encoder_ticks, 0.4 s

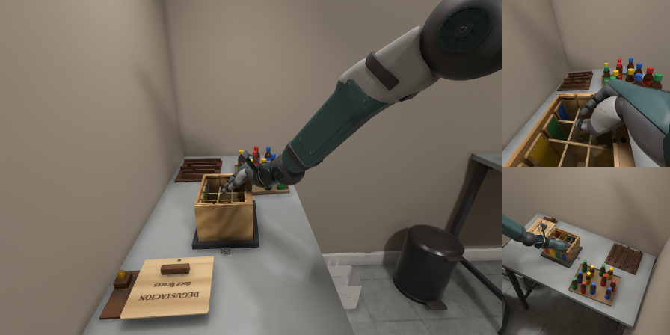R joints -68 86 55 -21 64, 318 750 904, -30 72 -63, 92 38 -1, 4, tips 15 33 124, 16 60 125, 7 44 71. Torso joints 810. Base. Camera -194 393 1254, 80 43 -42, 47 -88 -1
1270,3030,2675,1809,2780,4,15,33,124,16,60,125,7,44,71,810,0,0,2048

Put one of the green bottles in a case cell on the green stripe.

1270,3002,2704,1808,2780,6,15,33,124,15,61,126,7,44,73,810,0,0,2048
